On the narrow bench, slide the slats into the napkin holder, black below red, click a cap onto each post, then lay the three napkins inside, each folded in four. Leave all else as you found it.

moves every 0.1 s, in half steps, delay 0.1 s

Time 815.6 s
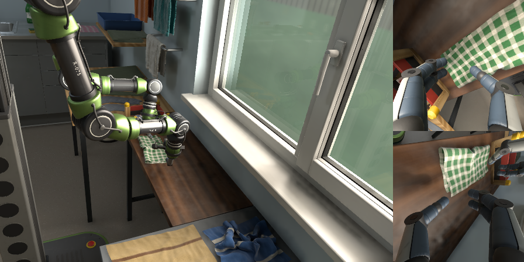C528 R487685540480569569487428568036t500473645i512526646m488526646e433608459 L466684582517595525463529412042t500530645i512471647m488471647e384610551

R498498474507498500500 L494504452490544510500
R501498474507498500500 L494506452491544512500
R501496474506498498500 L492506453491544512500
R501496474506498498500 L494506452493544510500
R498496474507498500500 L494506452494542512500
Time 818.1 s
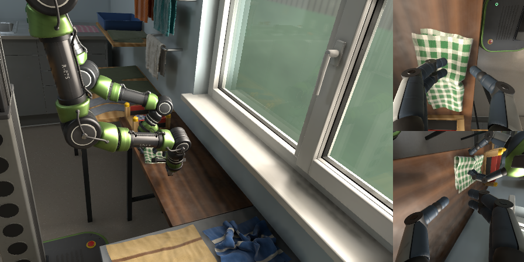C528 R488684524476557579484418555036t500473645i512526646m488526646e426610450 L464693554503600501404503471042t500530645i512471647m488471647e398607549

L496504501497502500500
L493510500
L491512502
L491516502
L493518500
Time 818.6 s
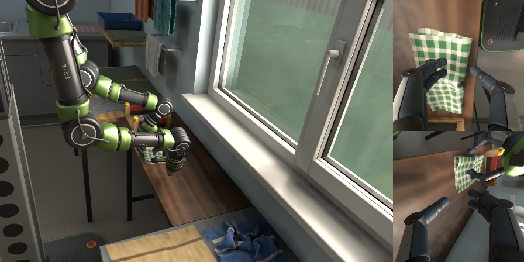C528 R488684524476557579484418555036t500473645i512526646m488526646e426610450 L463694554503600500404503472042t500530645i512471647m488471647e398607549

L494518499
L497516500
L499514498501500502500
L500510500
hold
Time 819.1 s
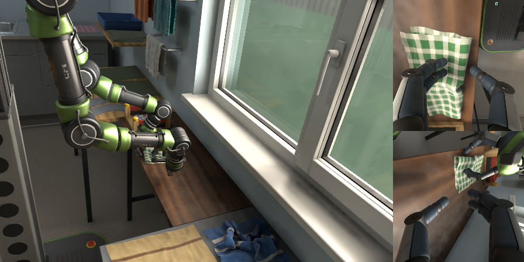C528 R488684524476557579484418555036t500473645i512526646m488526646e426610450 L462698554503600500404503472042t500530645i512471647m488471647e399606549

hold
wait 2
Lt500495500i500505500m500505500
L503502500498500501500t500496500
L506502501t500496500i500505500m500505500
L507502502t500496500i500505500m500505500
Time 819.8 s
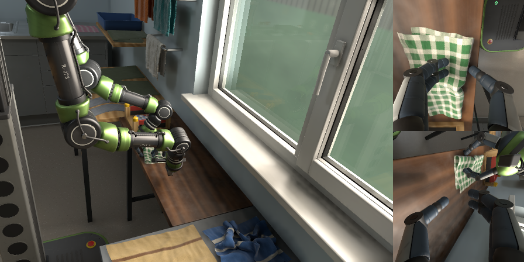C528 R488684524476557579484418555036t500473645i512526646m488526646e427610450 L463698554502600500404502472036t500528645i512475647m488475647e401606549

L507502502498500501500t500496500i500505500m500505500
L507502502t500496500i500504500m500504500
L507502502t500496500i500504500m500504500
L507502502t500496500i500504500m500504500
L507502502t500496500i500504500m500504500
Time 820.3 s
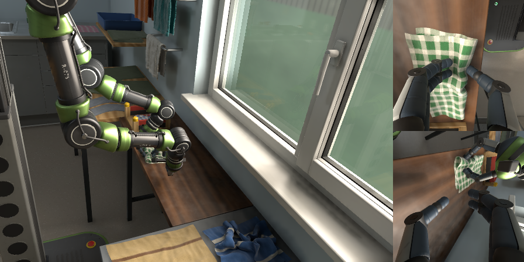C528 R488684524476557579484418555036t500473645i512526646m488526646e427610450 L465698555501600500404501472025t500523645i512481646m488482646e403605550

L507502502t500496500i500504500
L508502501t500496501i500504501m500503501
L510502503t500496501i500504501m500503501
L510502503t500495500i500504500m500504500
L510502503t500494499i500505500m500505500
